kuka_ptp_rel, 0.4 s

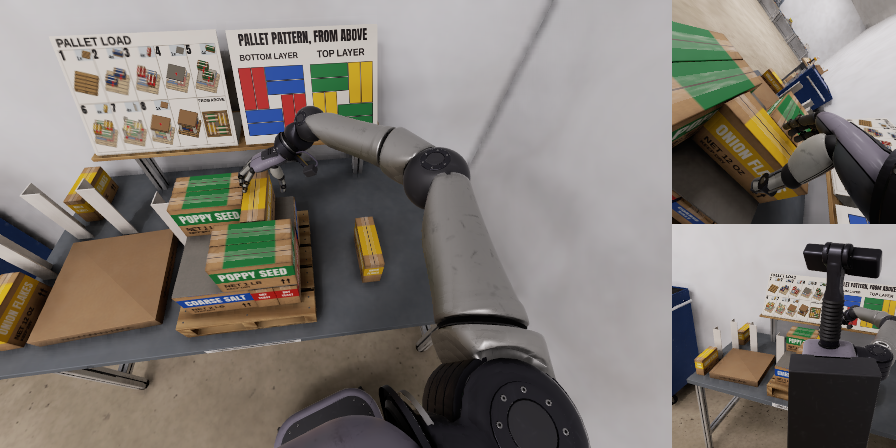R joints 97 29 70 57 -31 -54 -69, 621 -52 312, 4 17 -98, 25 95 18, 78, tips 13 -5 104, 17 86 105, 3 85 105, -11 83 102. Torso joints 782. Base. Head -23 53. Camera 120 -30 787, 56 -24 -80, -39 -92 0

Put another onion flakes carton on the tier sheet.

PTP_REL {A1 5.33, A2 14.29, A3 -4.98, A4 19.13, A5 -4.07, A6 4.23, A7 2.16}
GRIP(75.1)
SET_thumb({thumb_x 0.0, thumb_y 1.1, thumb_z 0.9})
SET_index({index_x 0.1, index_y -3.8, index_z 0.4})
SET_middle({middle_x -0.1, middle_y -3.8, middle_z 0.2})
